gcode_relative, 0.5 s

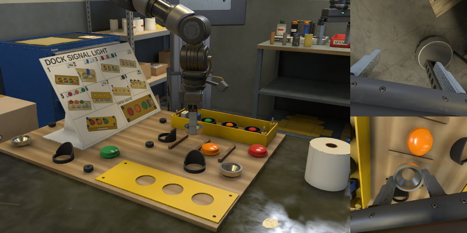R 574 -157 80, 0 0 -100, 96 -29 0, 56. L 322 462 284, 0 0 -100, 0 -100 0, 110. Base. Camera 1487 -401 458, -92 19 -34, 20 98 0

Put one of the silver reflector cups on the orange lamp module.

T1 G91 G1 X-62.4 Y113.3 Z6.5 A0.0 B0.0 C0.0 S52.5
